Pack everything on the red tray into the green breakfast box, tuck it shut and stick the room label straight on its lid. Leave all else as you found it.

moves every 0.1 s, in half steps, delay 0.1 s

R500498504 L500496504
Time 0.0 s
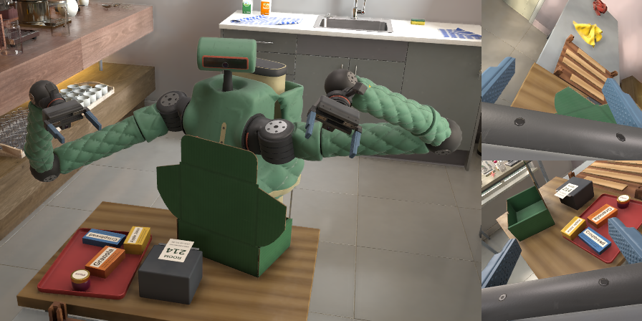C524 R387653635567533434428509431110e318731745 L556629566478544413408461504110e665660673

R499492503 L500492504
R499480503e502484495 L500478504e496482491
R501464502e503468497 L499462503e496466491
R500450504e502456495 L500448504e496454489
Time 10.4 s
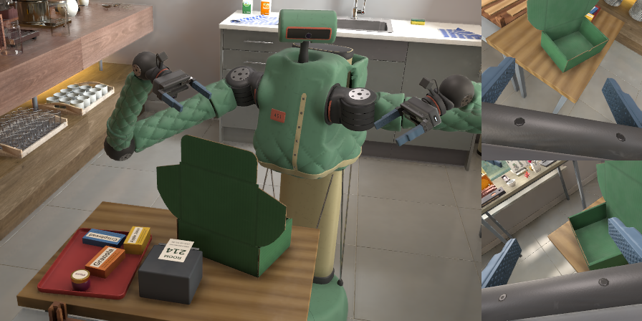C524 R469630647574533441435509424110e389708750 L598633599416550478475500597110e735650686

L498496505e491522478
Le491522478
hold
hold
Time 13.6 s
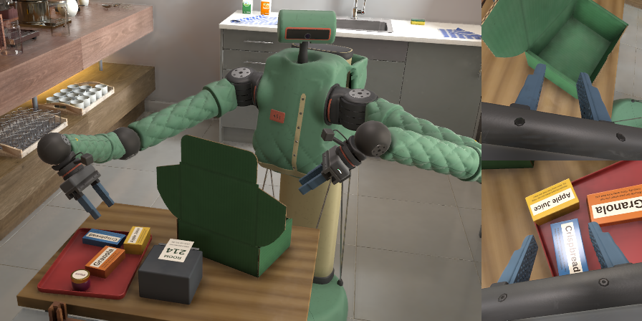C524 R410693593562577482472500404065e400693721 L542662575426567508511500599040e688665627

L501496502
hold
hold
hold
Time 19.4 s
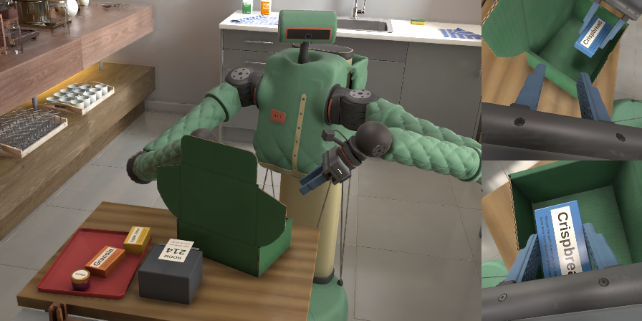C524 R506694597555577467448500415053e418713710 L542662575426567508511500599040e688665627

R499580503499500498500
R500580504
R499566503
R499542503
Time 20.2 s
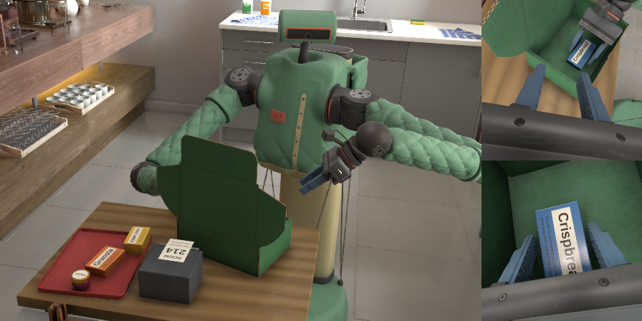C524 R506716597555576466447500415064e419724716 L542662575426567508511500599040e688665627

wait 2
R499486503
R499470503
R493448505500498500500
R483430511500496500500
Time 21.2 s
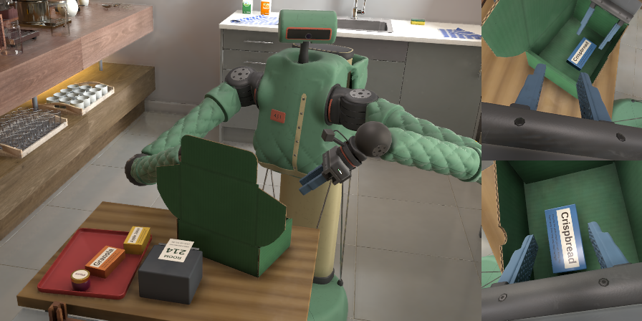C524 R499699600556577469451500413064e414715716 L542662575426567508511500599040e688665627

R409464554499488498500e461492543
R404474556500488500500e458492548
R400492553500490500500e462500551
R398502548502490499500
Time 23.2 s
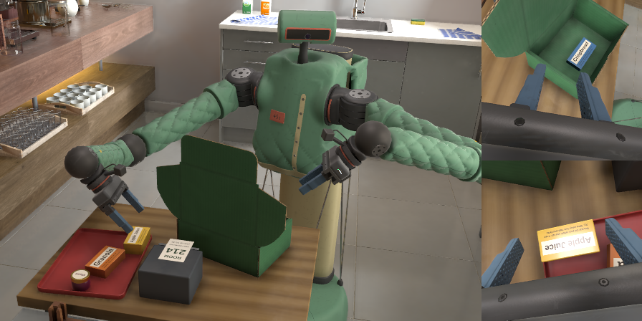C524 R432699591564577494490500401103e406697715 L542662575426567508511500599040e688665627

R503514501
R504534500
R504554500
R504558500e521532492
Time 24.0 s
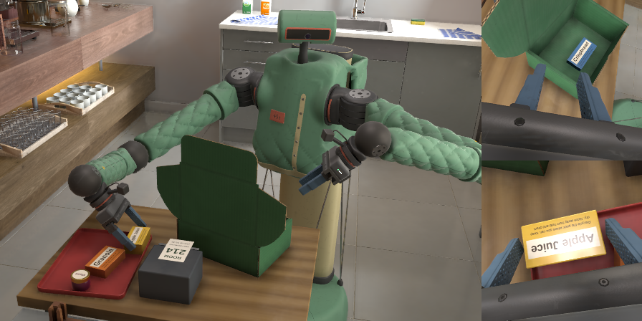C524 R433713591564576494490500401103e407704716 L542662575426567508511500599040e688665627

hold
R500496504500500500487
hold
hold
hold
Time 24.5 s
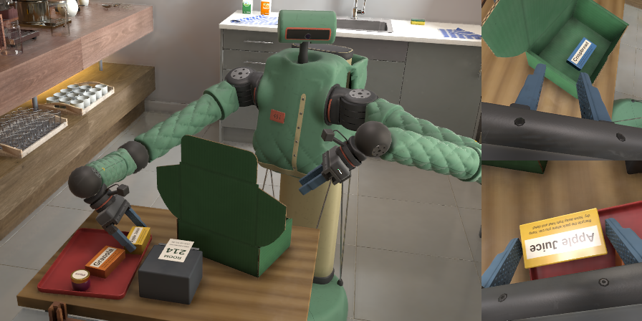C524 R433713591564577494490500401092e407704717 L542662575426567508511500599040e688665627

hold
hold
R499488503
R500476504
R502456512
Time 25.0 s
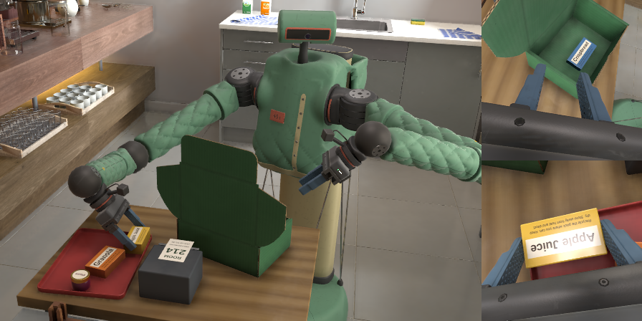C524 R433711591564577494490500401092e407703716 L542662575426567508511500599040e688665627

R507440523498504501500
R513430540498508501500
R520430559499512498500
R531440574499514498500
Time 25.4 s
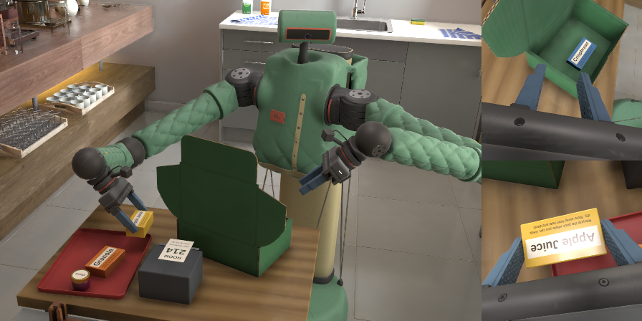C524 R436699598563577490485500401092e402702722 L542662575426567508511500599040e688665627

R540452583500516500500
R554462580500516500500e481530546
R567466569499514498500
R582470546499514498500
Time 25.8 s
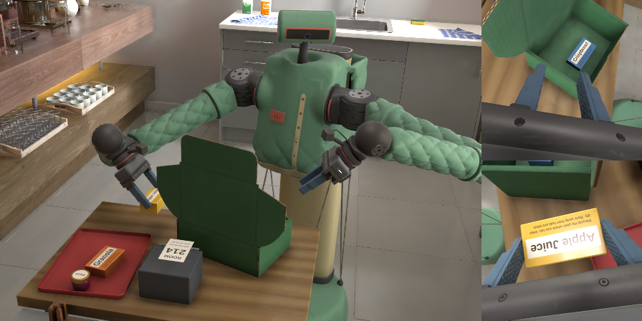C524 R447690614561577482474499404092e396707734 L542662575426567508511500599040e688665627

R591474525501514497500
R598478499499512498500
R596482478499510498500
R599484462500510500500
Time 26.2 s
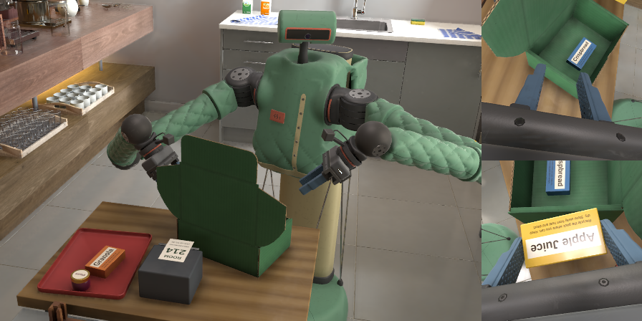C524 R467686614560576476465499407092e399708730 L542662575426567508511500599040e688665627

R593486453500510500500
R592490450500510500500
R589492447499510498500e557500431
R590494444499510498500e563500429
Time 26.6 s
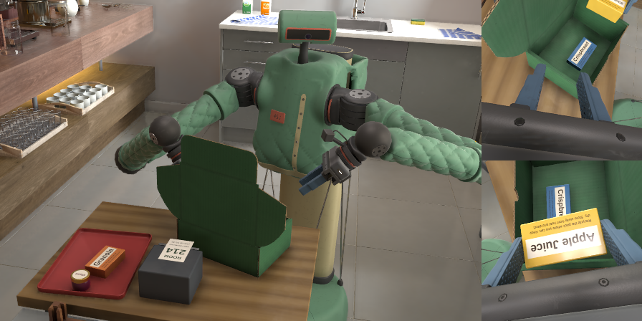C524 R486685603558577473458499409092e408707717 L542662575426567508511500599040e688665627

R589498442499510498500e563496431
R585500442500508500500e562492433
R584504440500508500500e565492434
R579508444498508501500e565496441
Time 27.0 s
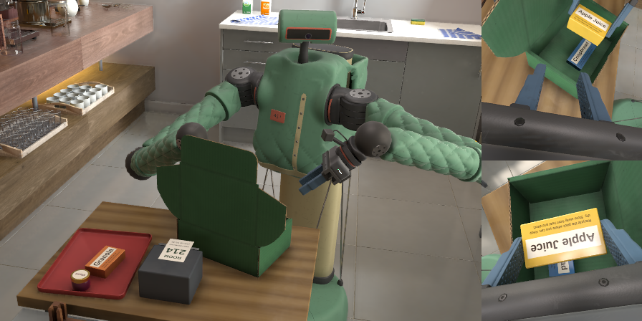C524 R503685591557577470453500412092e418705706 L542662575426567508511500599040e688665627

R571510449498508501500
R552508463499506498500
R532506477499504498500
R513502491
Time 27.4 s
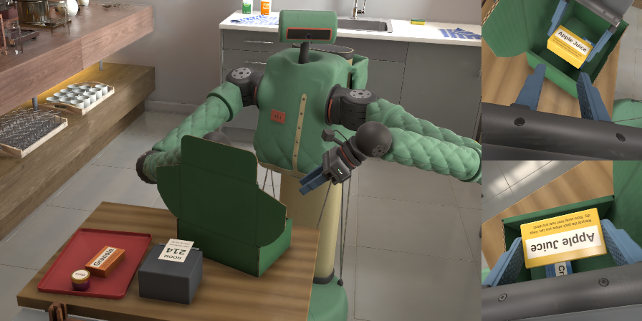C524 R517688581555576467448500414092e429704696 L542662575426567508511500599040e688665627

hold
hold
hold
hold
R499518503
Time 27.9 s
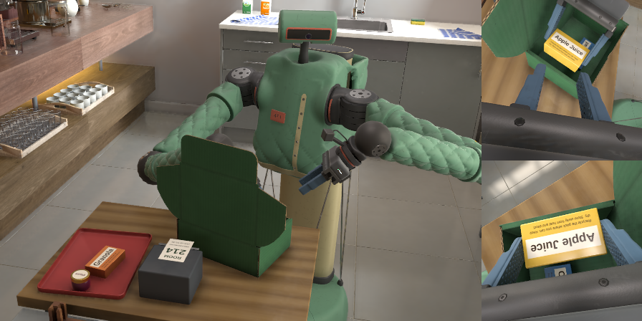C524 R518689580555576467448500414092e430704695 L542662575426567508511500599040e688665627

R499542503
R499568503
R500580504500502500500
R500580504
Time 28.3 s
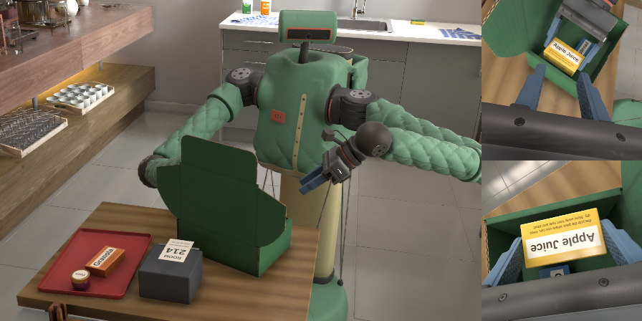C524 R518702580555576466448500415092e430711699 L542662575426567508511500599040e688665627

R499566503500500500500
R499542503e516528502
R499524503500500500512
hold
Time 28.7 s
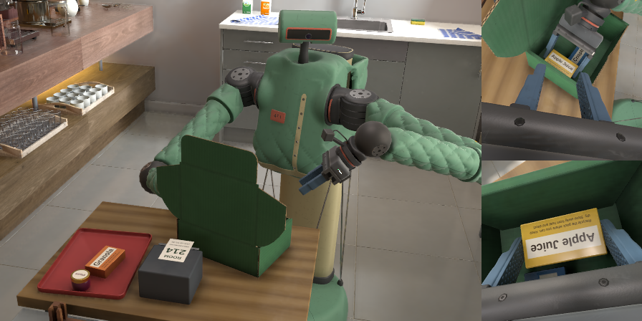C524 R518713580555577467448500415092e431717701 L542662575426567508511500599040e688665627

hold
hold
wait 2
R501486502
R500472504
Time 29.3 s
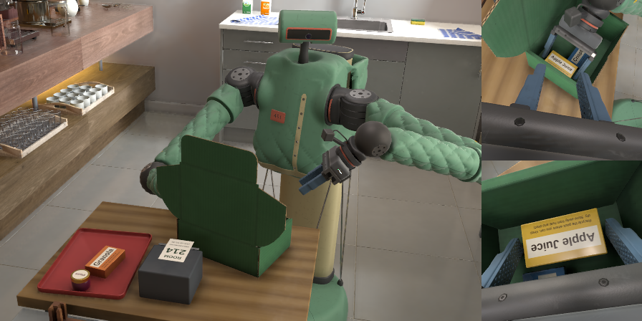C524 R517713580555577467448500415104e430717701 L542662575426567508511500599040e688665627

R493450509500502500500
R482434513500508500500
R464424524500514500500
R448428537502518499468
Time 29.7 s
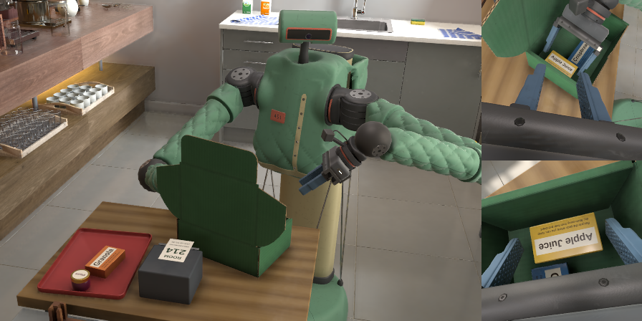C524 R515702582554577465445500417104e426711702 L542662575426567508511500599040e688665627

R428440547502522499500
R416454554502524499500e451498545
R407468559501524497500
R409480559503522497500
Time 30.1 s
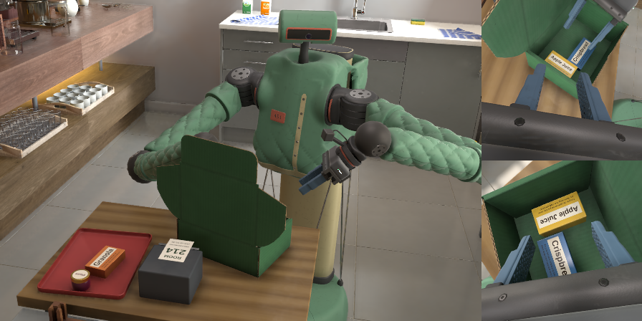C524 R502692590548577458433501426072e417709709 L542662575426567508511500599040e688665627

R403488554504522499500
R400494551504522499500
R396500547502524499500
R394506541503522501500
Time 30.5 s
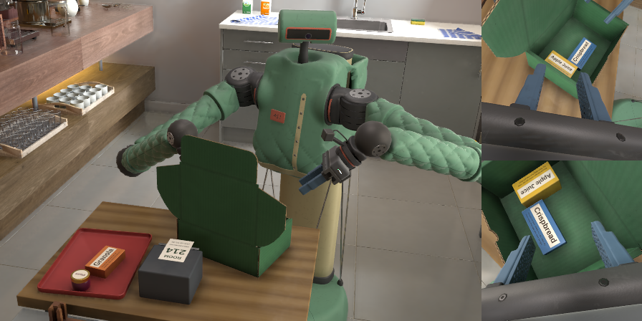C524 R479689603541577451421504439072e402710727 L542662575426567508511500599040e688665627

R393512528503522501500e468508555
R389514513503522501500e477510545
R391518490500524500500e484506532
R397516471501524502500
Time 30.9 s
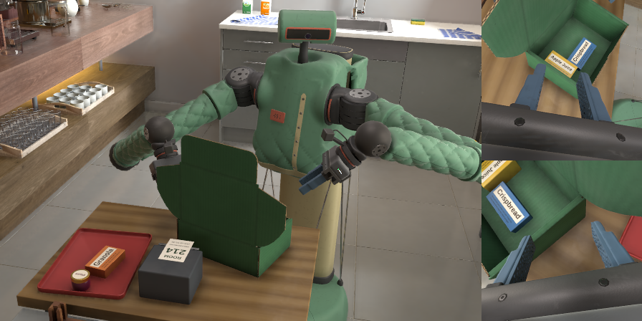C524 R459692607533578447413504451072e396711737 L542662575426567508511500599040e688665627

R401514454501522502500
R411508440499522503500
R419506424497524503500
R430502413497524503500
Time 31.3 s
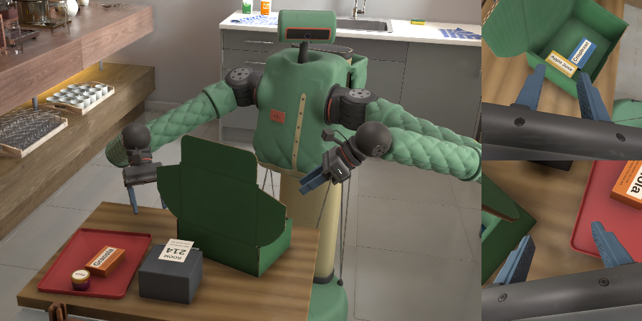C524 R436696595522578442405503468072e395708736 L542662575426567508511500599040e688665627

R440498405497522503500
R447496400497522503500
R452494398497522503500
R454492398499524503500e556470412
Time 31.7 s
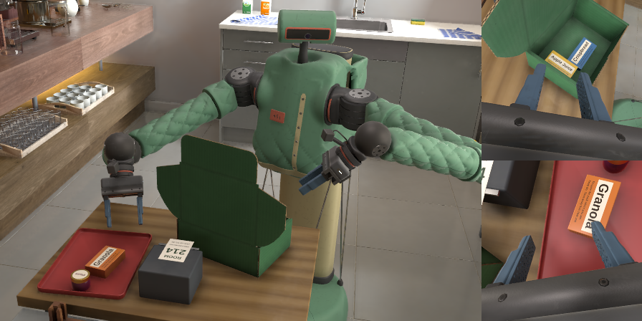C524 R425697578513578439402502482072e400704726 L542662575426567508511500599040e688665627

R454494398496524501500
R454498402496522501500
R447502411497522503500
R446502422497522503500
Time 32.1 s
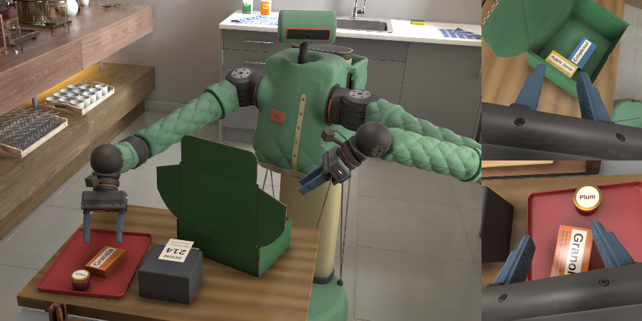C524 R413697554501577437400501500072e412694707 L542662575426567508511500599040e688665627

R456504442498518501500
R472502466498512501500
R484500487
hold
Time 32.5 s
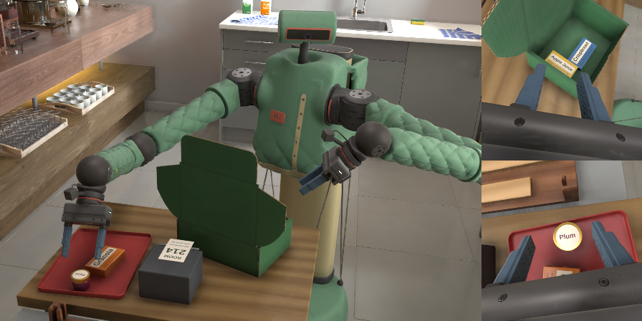C524 R405698543494577437401501511072e417689701 L542662575426567508511500599040e688665627

R501496502
hold
hold
hold
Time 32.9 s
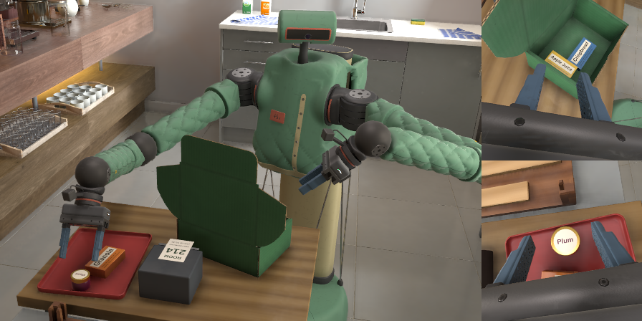C524 R404698542493577436401500511072e418689700 L542662575426567508511500599040e688665627

R500514500
R499534498
R500554496
R499560496
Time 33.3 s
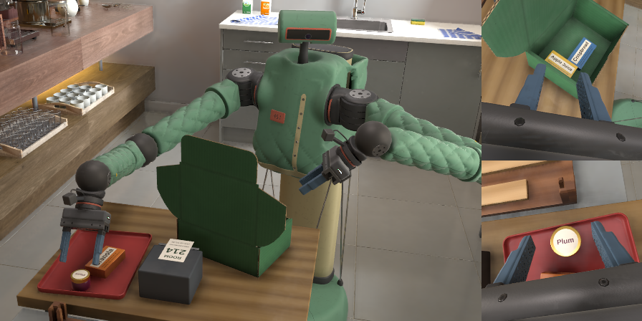C524 R404702541493577436401500511072e418690700 L542662575426567508511500599040e688665627

R500546500
R499528503
R500508504
hold
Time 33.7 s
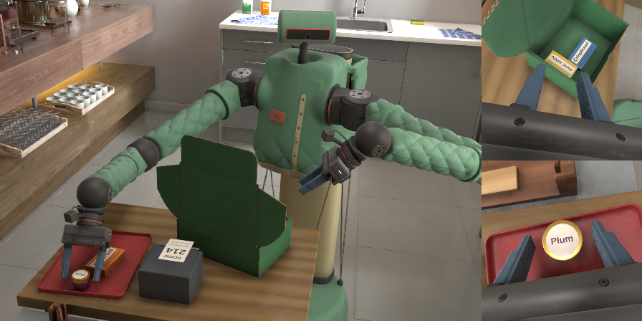C524 R404712540493577436401500511072e419694700 L542662575426567508511500599040e688665627

hold
R499496503500500500472
hold
hold
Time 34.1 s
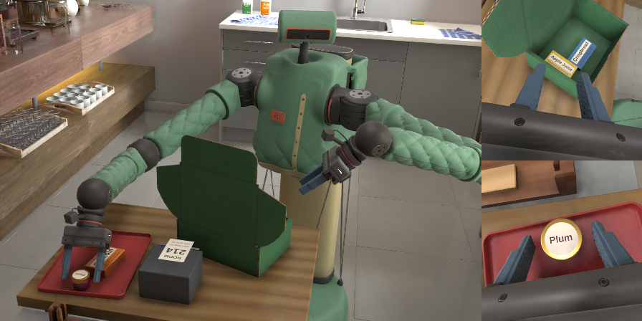C524 R404713540493577436401500511068e420695700 L542662575426567508511500599040e688665627

hold
R500496504500500500496
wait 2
R501488504
R501476504
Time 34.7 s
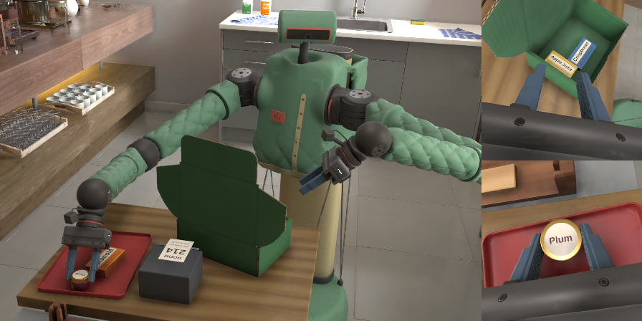C524 R404713541493577436401500511046e419695700 L542662575426567508511500599040e688665627

R503454514498502501500
R506440528498504501500
R510432550499506498500e484500515
R520436569501506497500
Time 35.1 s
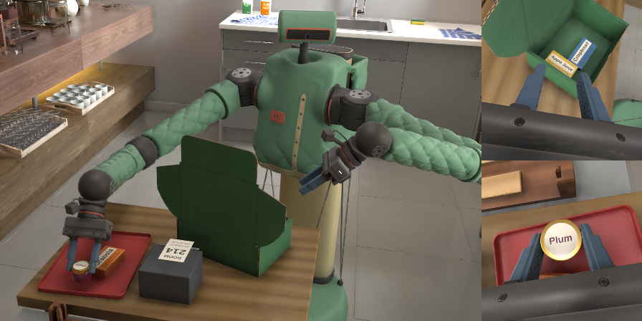C524 R405706543491576436401499513046e417693702 L542662575426567508511500599040e688665627

R525450587501508497500
R528464596499508498500
R531478604499508498500
R534486605501508497500
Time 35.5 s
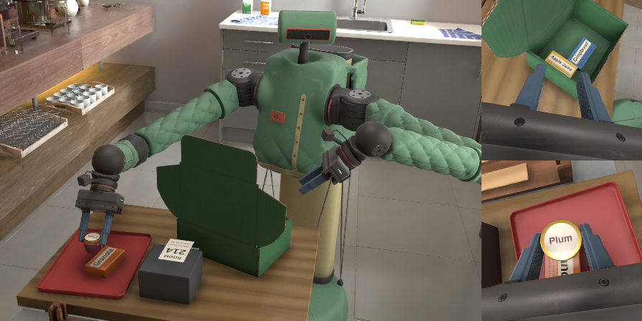C524 R411695562488576436402501519046e404698717 L542662575426567508511500599040e688665627

R538488605501508497500
R543492606501506497500
R548494602501506497500e482534548
R552496596501508497500
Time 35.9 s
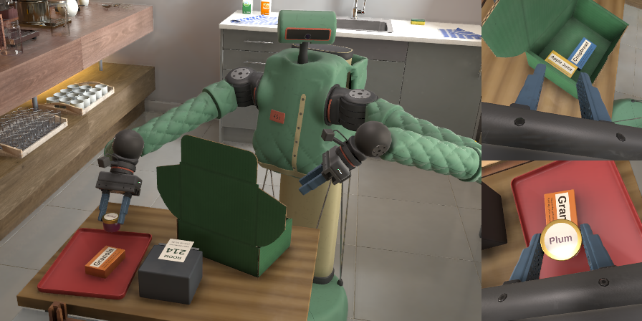C524 R418693581486576437403502524046e398702728 L542662575426567508511500599040e688665627

R562494590502510499500
R570494582502510499500
R582490569502510499500
R588488552502510499500
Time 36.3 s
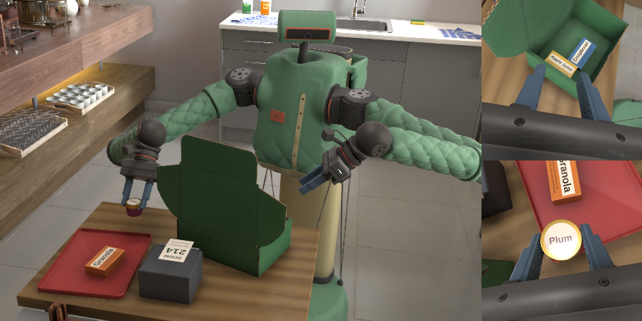C524 R430692600482577438405502530046e395707736 L542662575426567508511500599040e688665627

R595482530503512501500
R601478511503512501500e529476437
R600476487501512502500e528450427
R596476472500512500500e526428423
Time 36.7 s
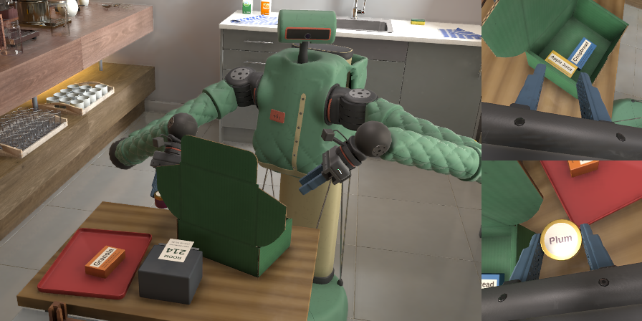C524 R452688606475577442408501539046e400702726 L542662575426567508511500599040e688665627

R593484458500512500500e532422421
R588490451498512501500e542424420
R584500451498510501500e546430424
R575506456498510501500e551452431
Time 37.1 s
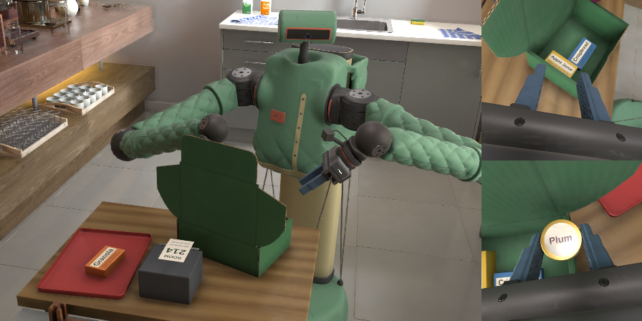C524 R472687596469577444412500548046e407686710 L542662575426567508511500599040e688665627

R556508468498508501500e545480449
R540508480e533486464
R517502494499502498500e513488484
hold
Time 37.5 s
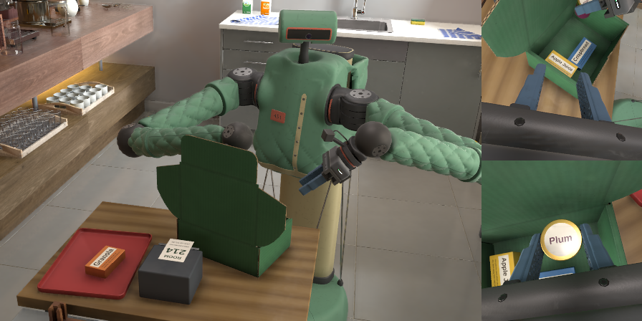C524 R483689590466576445414500552046e413681703 L542662575426567508511500599040e688665627

R498496505500500500500
R500496504
R501498502
R501516502
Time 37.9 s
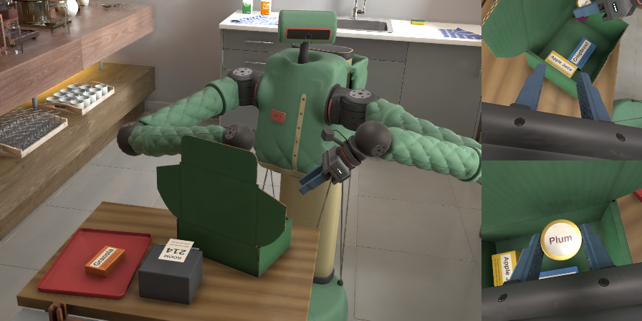C524 R483689590466577445415500552046e413680703 L542662575426567508511500599040e688665627

R499540503
R497566503
R497580503
R500578504
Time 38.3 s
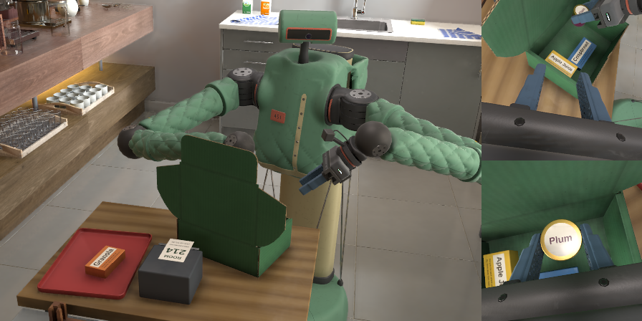C524 R483700590466577445415500552046e412687705 L542662575426567508511500599040e688665627

R501564504
R501542504
R500522504500500500511
hold
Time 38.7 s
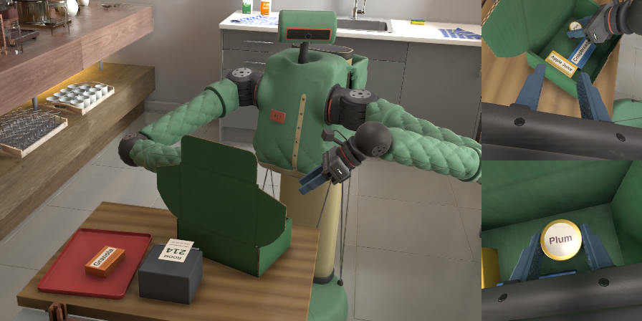C524 R483712590466577445415500552046e412693707 L542662575426567508511500599040e688665627

R499498503
hold
hold
hold
R501486502
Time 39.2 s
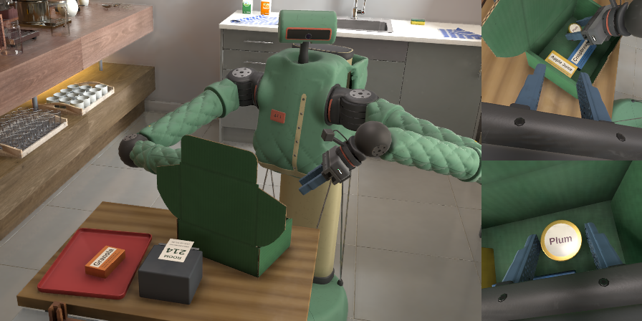C524 R483713590466577445415500552057e412693707 L542662575426567508511500599040e688665627

R501470502
R498446505
R491428510500498500500
R476416516502494499500
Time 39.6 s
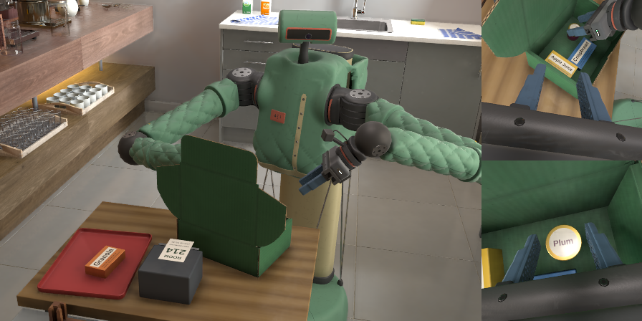C524 R482703590467577445414500552057e411689706 L542662575426567508511500599040e688665627

R460418524502492499527
R436430535504490499500
R421452545504490499500
R409476548503490497500
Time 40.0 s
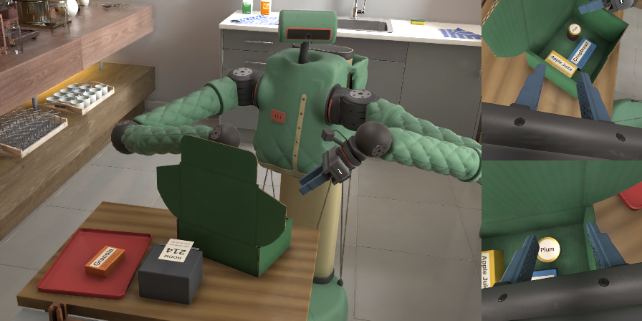C524 R473691595470578445411499546072e405683711 L542662575426567508511500599040e688665627

R403496548503490497500
R399510543503490497500
R397518538504490499500e452510581
R397522522504490499500e461508571
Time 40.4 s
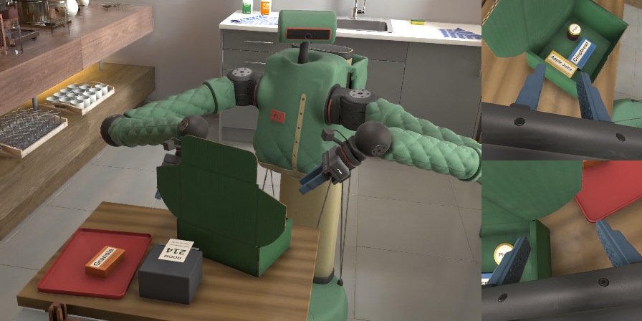C524 R452691604476580444408500540084e393683728 L542662575426567508511500599040e688665627

R397524505501492497500
R405520481501494497500
R410512455501494497500
R427506432502496499500
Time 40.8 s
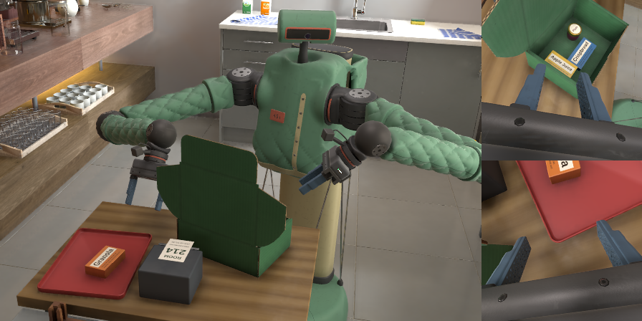C524 R431696603481581445406501534084e386685741 L542662575426567508511500599040e688665627

R444502416502498499500
R460500402
R469500398501500502500
R475506400501500502500
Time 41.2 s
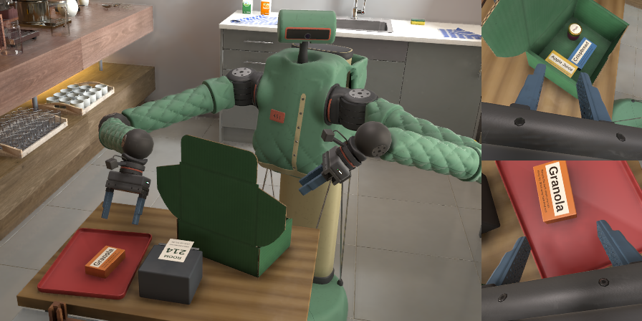C524 R419697581482582446405501533084e392683729 L542662575426567508511500599040e688665627

R478510410503500501500
R480512433
R487506460
R494502483
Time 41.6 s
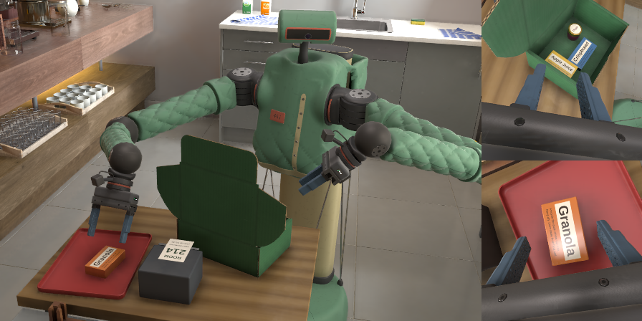C524 R415700567482583448405500532084e399681718 L542662575426567508511500599040e688665627

hold
R501496502
hold
hold
